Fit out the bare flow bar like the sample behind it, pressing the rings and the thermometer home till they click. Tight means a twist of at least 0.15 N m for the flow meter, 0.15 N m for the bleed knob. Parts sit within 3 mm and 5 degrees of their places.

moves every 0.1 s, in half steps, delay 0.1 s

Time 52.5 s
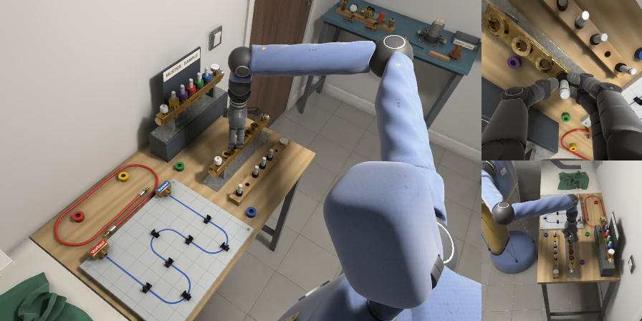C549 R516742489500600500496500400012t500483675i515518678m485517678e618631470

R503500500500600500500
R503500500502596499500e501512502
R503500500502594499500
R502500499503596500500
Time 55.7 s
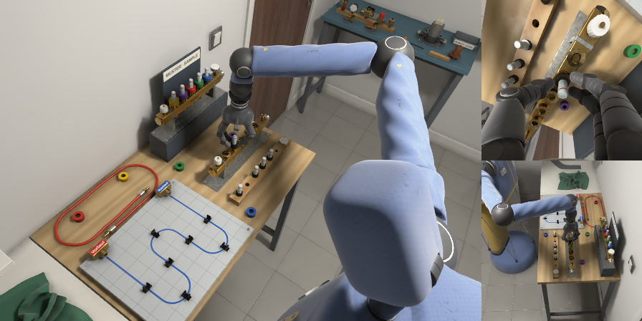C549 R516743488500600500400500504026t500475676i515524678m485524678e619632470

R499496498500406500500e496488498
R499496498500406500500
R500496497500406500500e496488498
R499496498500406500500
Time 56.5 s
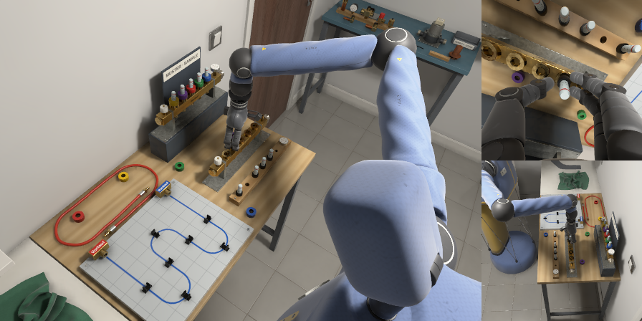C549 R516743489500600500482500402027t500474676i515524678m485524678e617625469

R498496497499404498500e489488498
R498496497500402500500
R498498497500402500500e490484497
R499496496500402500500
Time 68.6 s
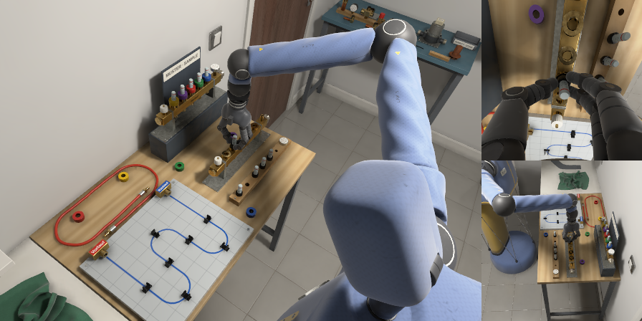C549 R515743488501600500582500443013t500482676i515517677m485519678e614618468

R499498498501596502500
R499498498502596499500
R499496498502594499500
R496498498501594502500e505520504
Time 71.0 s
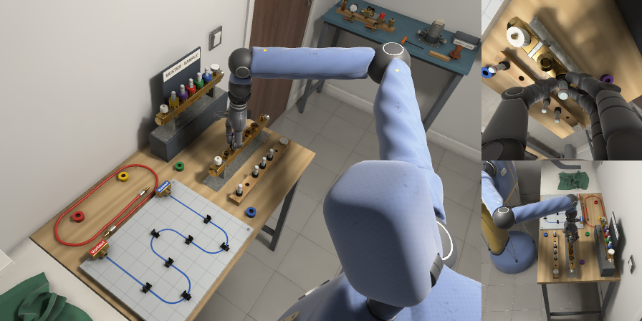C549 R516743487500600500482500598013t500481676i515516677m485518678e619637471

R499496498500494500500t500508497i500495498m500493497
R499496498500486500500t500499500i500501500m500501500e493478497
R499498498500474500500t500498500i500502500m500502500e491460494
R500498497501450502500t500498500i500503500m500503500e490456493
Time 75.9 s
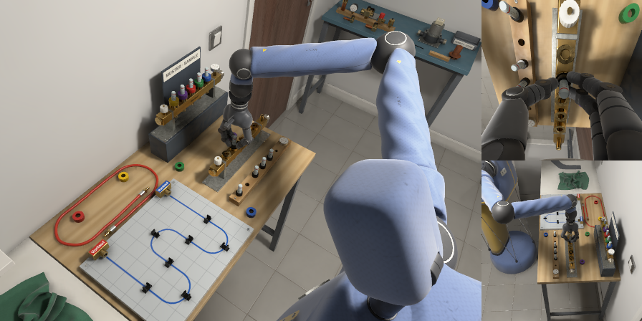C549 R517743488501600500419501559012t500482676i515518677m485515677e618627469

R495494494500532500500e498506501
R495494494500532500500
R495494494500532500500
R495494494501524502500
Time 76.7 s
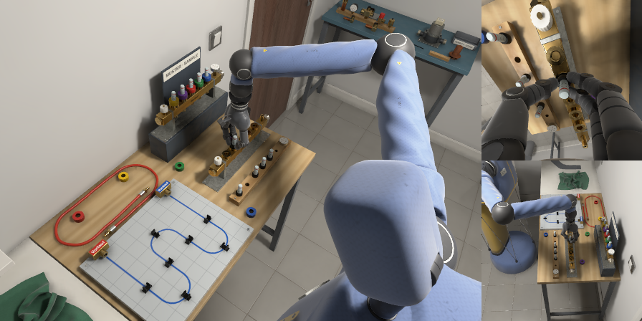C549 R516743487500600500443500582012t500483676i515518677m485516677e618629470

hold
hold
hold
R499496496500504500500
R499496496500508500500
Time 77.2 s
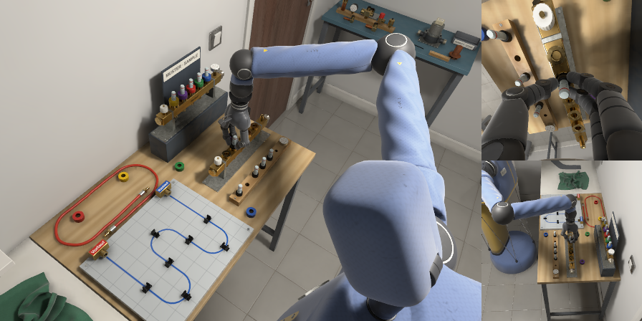C549 R517743487500600500441500581012t500483676i515518677m485516677e619629470

hold
R499496496500504500500
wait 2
Rt500517492i500486495m500487495
R500494497t500499500i500499500m500499500
R500492497t500499500i500501500m500501500e494494499
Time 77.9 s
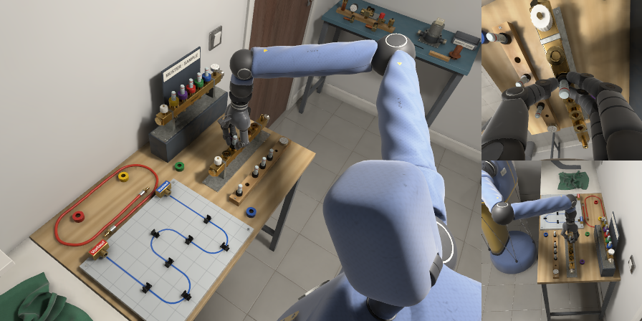C549 R517743487500600500443500582012t500482676i515518677m485516678e619629470

R500490497t500498500i500503500m500502500e498482497
R500480497t500497500i500503500m500503500e494472495
R500468497t500492500i500507500m500508500e498474494
R500458497m500508500e501480494
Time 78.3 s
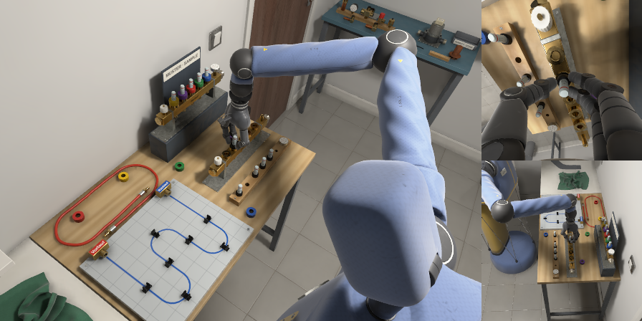C549 R516742487500600500444500583018t500479676i515521678m485519678e618625469

R503452498500496500500i500504500
R515452494502486499500t500498500
R530460490500470500500
R536478491500442500500e531490492
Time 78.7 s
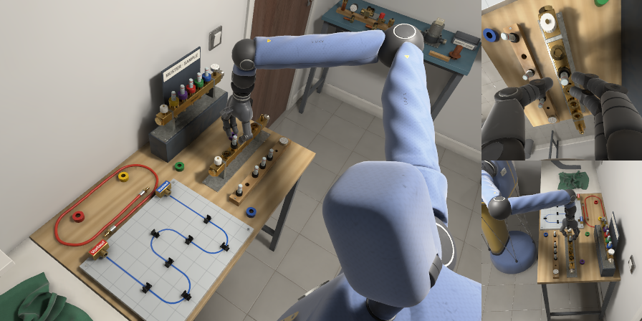C549 R518733487500600500440500580032t500472677i515527678m485527678e621620467

R535494490499418498500e527490493
R530502490499408498500e524498495
R531506492500406500500e528502494
R531506492500408500500e530500493
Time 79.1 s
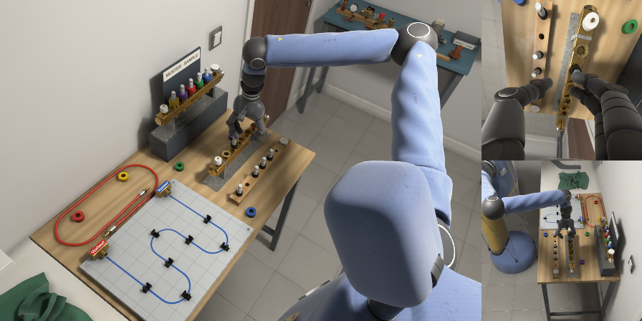C549 R526731485500600500407500537032t500472677i515527678m485527678e628618465

R533504491499408498500e525500494
R532504489499406498500e525502494
R530506490500406500500e525502494
R530506490500406500500
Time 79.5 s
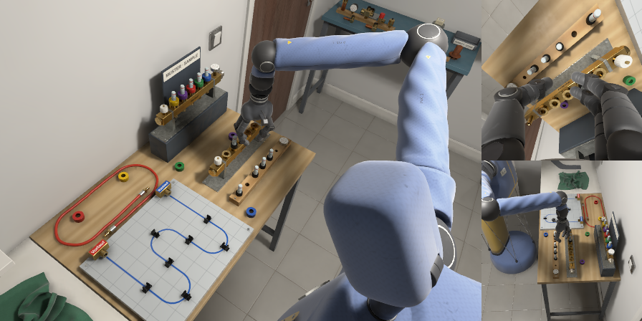C549 R533733484500600500405500468032t500472677i515527678m485527678e634617464

R530508490500408500500
R529510492500410500500
R527514493500410500500
R524518492500408500500
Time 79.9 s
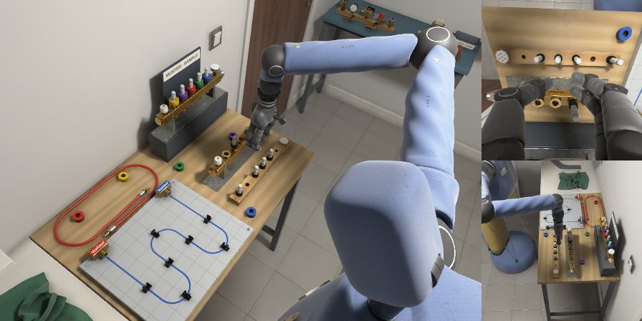C549 R539735483499600500448500414032t500472677i515527678m485527678e641619462

R520522493500406500500
R518524494502406499500e509506499
R514528495502424499500e503504500
R511534495500454500500e500514503
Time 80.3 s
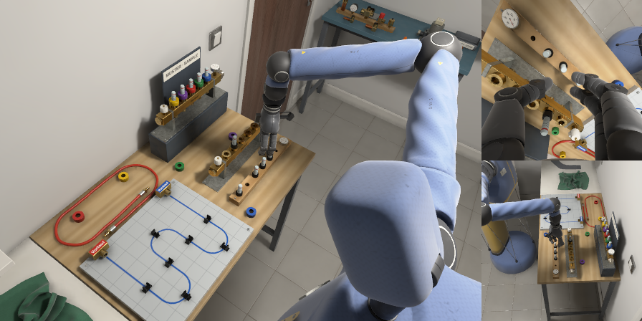C549 R544740482500600500516500401032t500472677i515527678m485527678e644621462

R506538495500478500500e502528506
R505534496e503534508
R500520497
hold
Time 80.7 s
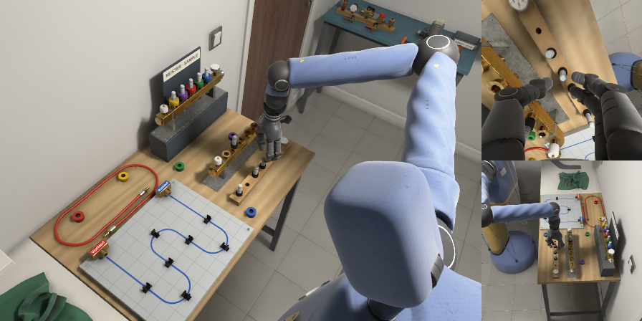C549 R545749482500600500538500408032t500472677i515527678m485527678e644625463

hold
hold
hold
R500510497
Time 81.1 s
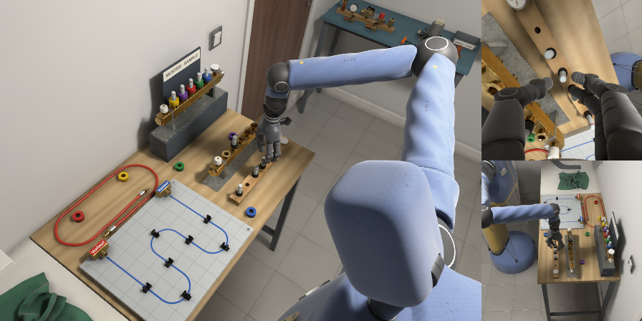C549 R545750482500600500538500407032t500472677i515527678m485527678e644625463

R500526497
R500536497e500532507
R500538497e503542508
R500536497e500538507
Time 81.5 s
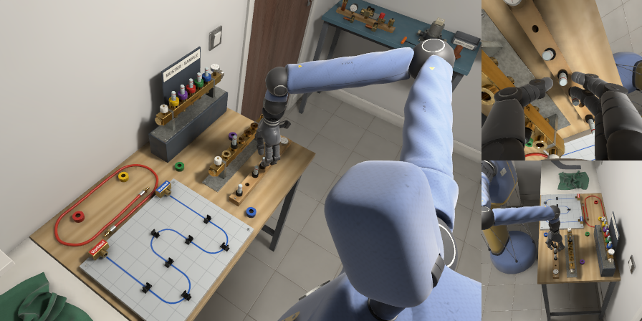C549 R545755482500600500538500407032t500472677i515527678m485527678e644629464

R500530497
R499522496
R499516496
R500506497
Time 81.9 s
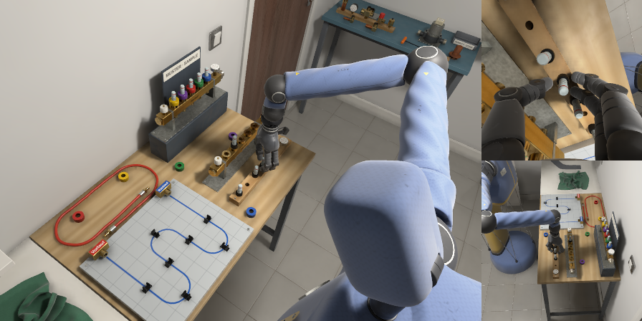C549 R546762482500600500538500407032t500472677i515527678m485527678e643634465

R500500497
hold
hold
Rt500505500i500495500m500495500
R499496498500502500500
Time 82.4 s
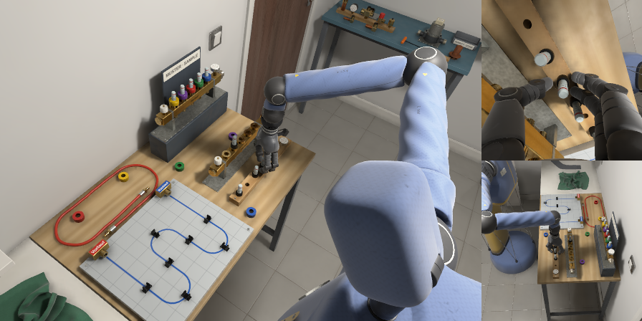C549 R546764482500600500538500407032t500472677i515527678m485527678e643635465

Rt500505500i500495500m500495500
R500498497500498500500t500505500i500495500m500495500
Rt500505500i500495500m500495500
R500496497500498500500t500505500i500495500m500495500
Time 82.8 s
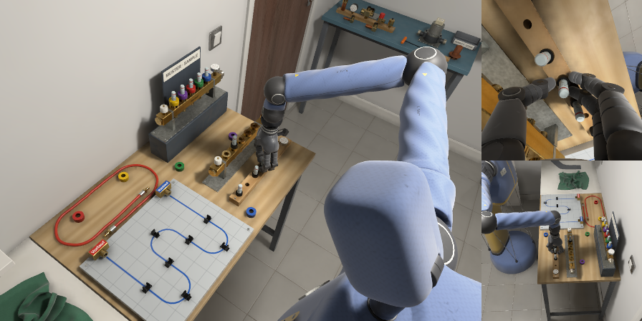C549 R545764482500600500538500407021t500478677i515521678m485521678e643635465

R499496498500498500500t500499500i500501500m500494500
R499496498500496500500t500505498i500496498m500496498
Rt500514494i500489496m500490496
Rt500519492i500486495m500489495
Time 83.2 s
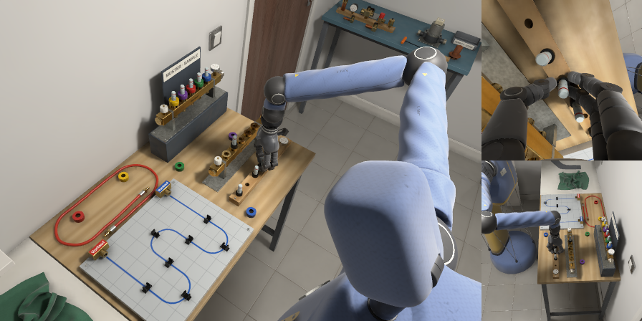C549 R545764482500600500540500408017t500479677i515519678m485517679e643635465

hold
Rm500488495
R500494497
R500482497
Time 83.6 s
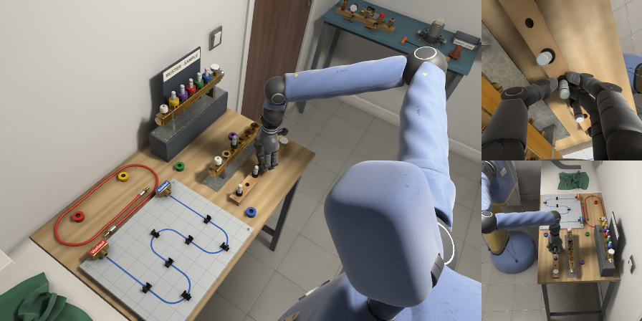C549 R545764482500600500540500408013t500482676i515518678m485517678e643635465

R499466496
R499448498
R497436502500496500500e505476494
R491438511500470500500e496470495
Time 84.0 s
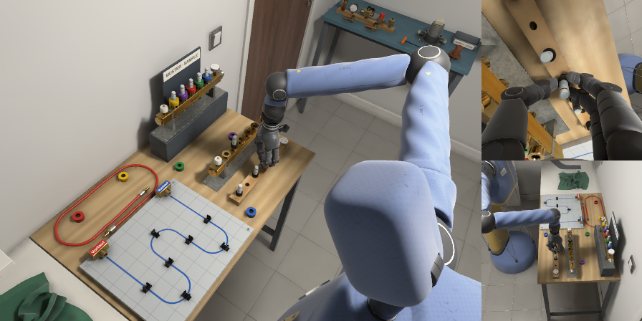C549 R545757482500600500540500408013t500482676i515518678m485517678e645633464

R484444522500440500500t500517493i500487495m500487495e486468498
R480458527499422498500
R478468528499414498500t500519491i500485494m500485494
R481472529500410500500t500521490i500483493m500484493
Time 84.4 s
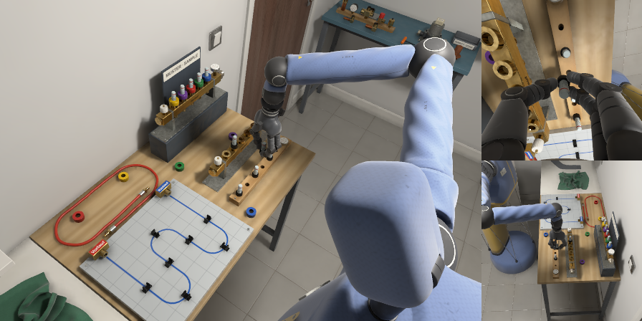C549 R543746487500600500571500430013t500482676i515518677m485517678e642626464

R483472527500410500500t500523490i500482493m500483493e474476502
R483472527503410500500t500522490e471474501
R480472527503410500500e471476501
R480472527500412500500e468474501
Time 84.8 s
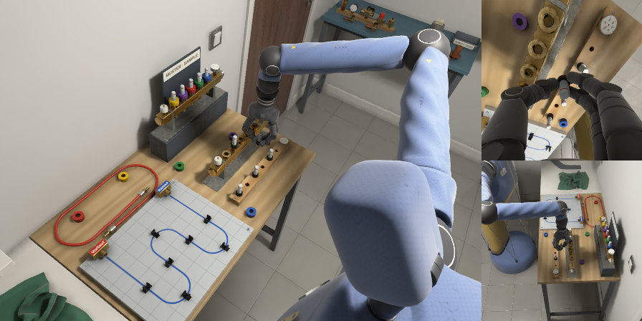C549 R539741494500600500600500491013t500482676i515518677m485517678e637620464

R480472527500412500500
R480472530500410500500
R483474527500410500500
R482472526500410500500e466472497
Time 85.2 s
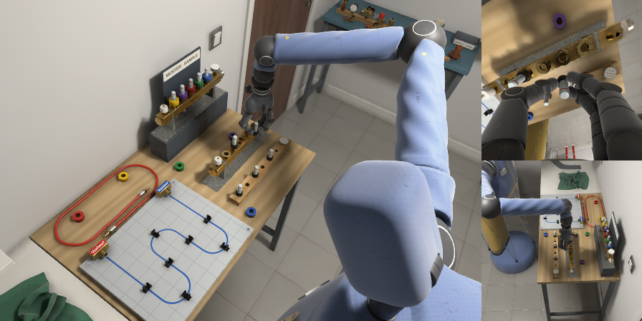C549 R534736500500600500583500555013t500482676i515518677m485517678e630614464

R482470526500418500500e463470497
R482474523503446500500
R487480517503474500500
R494488509500490500500
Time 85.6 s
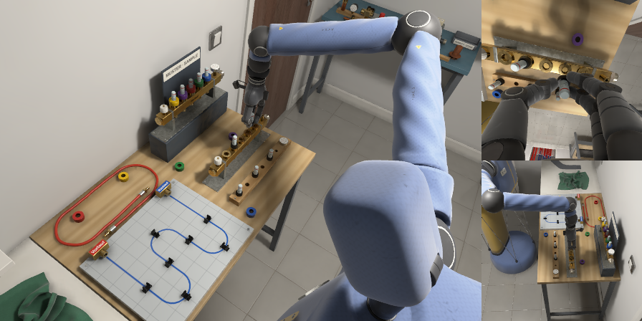C549 R530730506500600500541500591013t500482676i515518677m485517678e624608463

Rt500516493i500487495m500487495
Rt500515494i500488496m500488495
hold
hold
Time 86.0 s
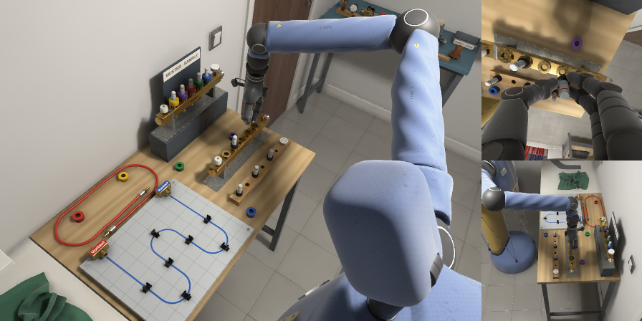C549 R529729508500600500537500593013t500482676i515518677m485517678e623608463

R499498496
R501506494503500500500
R501518494e509530509
R501528494e511546515
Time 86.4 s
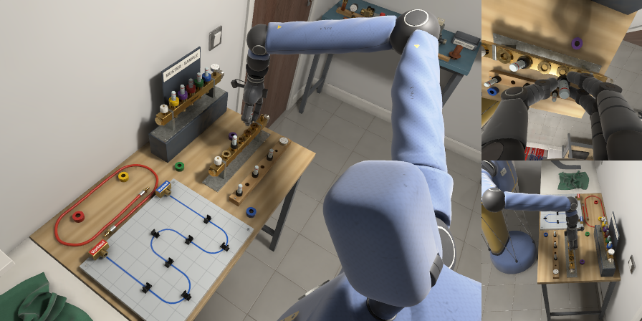C549 R529730508500600501537500593013t500482676i515518678m485517678e623608463

R502536496501500502500
R500532497
R499524496
R499516496
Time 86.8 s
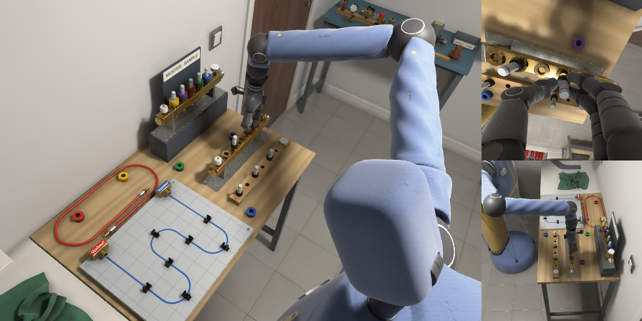C549 R530738508499600501537499593013t500482676i515518678m485517678e625615465

R499514496
R499510498
R499506498
R500504497499500498500
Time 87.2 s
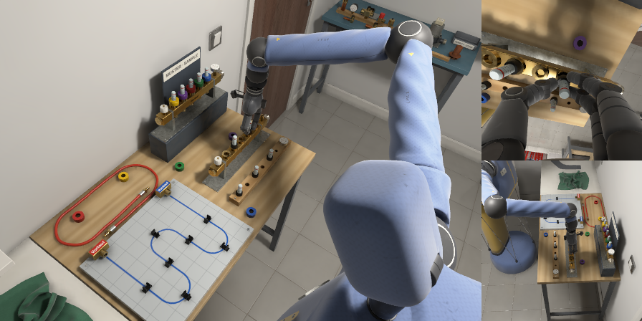C549 R529742508499600502537499593013t500482676i515518678m485517678e624617466

R500502497
R499502496497500500500t500517493i500486495m500487495
Rt500519492i500485494m500485494
Rt500521490i500483493m500483493
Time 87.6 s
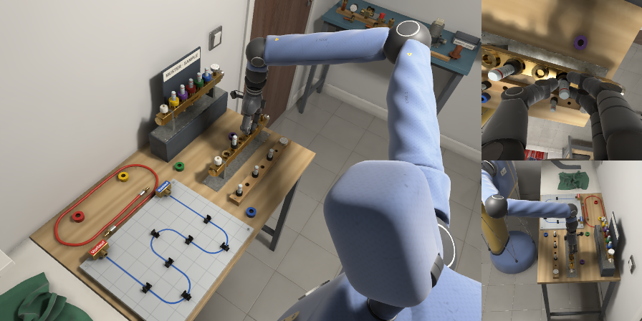C549 R529742508500600500537500593013t500482676i515518677m485517678e623618466

Rt500522490i500482493m500482493
R500500497500504500500t500521490m500483493
R499500496500522500500t500520491i500484494m500484494
R498500497500544500500
R496500498500570500500t500519492m500485494
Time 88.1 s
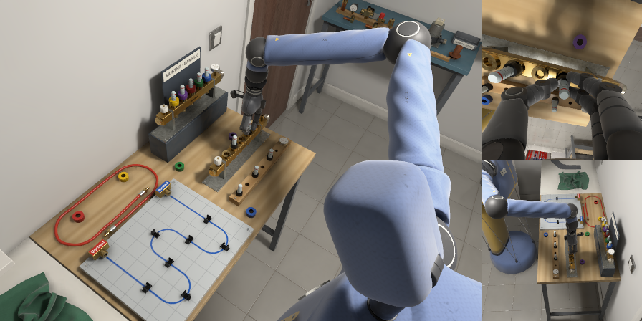C549 R529742508499600500540500592013t500482676i515518677m485517677e623618466

R496500498500590500500t500518492i500485494e495522506
R496500498500598500500i500485495
R494500499500598500500
R496500501500598500500t500517493e497524507
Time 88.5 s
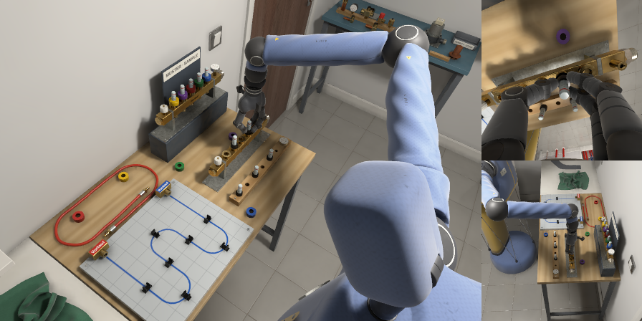C549 R529743508500600500587500549013t500482676i515518677m485517677e624622467

R496500501500600500500
R497500502500600500500
R498500501500598500500e499524506
R498500501503600500500
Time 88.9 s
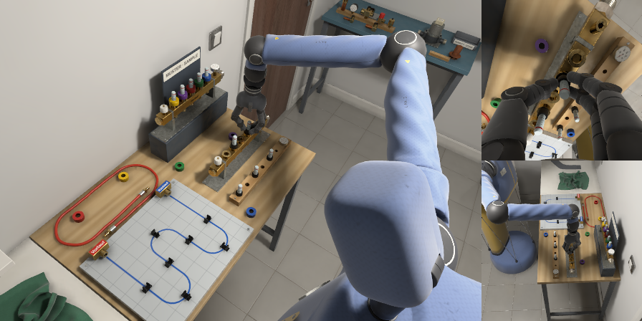C549 R529743509500600500597500477013t500483676i515518678m485518678e624626468

R500500503503600500500e501522504
R500500503501598502500
R500500503500598500500e502520503
R501500502500600500500
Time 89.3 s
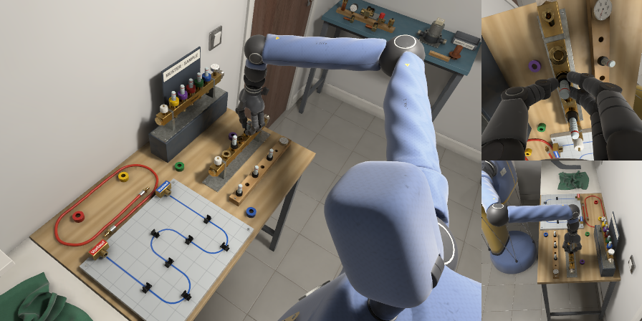C549 R529743509500600500557500418013t500483676i515519678m485518678e625630469

R501500502501600502500
R503500500503600500500e502520503
R503500500502598499500
R502500499500598500500e504516502
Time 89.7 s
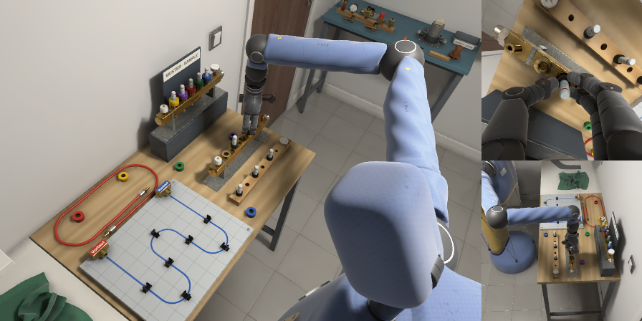C549 R530743510500600500486500401013t500483676i515519678m485518678e627633469

R502500499501598502500
R503500498503598500500
R503500498502596499500e501514502
R502500496502594499500
